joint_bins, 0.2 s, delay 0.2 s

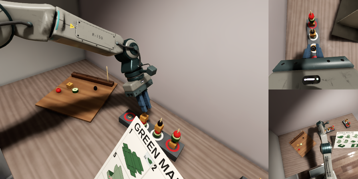R joints 10 56 -4 60 -30 58 -91, 723 -246 142, 4 -50 -87, -100 -8 -1, 17. Torso joints 585. Base. Camera 363 -480 547, 61 51 -61, 68 -72 8

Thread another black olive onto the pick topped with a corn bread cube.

128 130 127 130 127 124 130 34 128 128 128 128
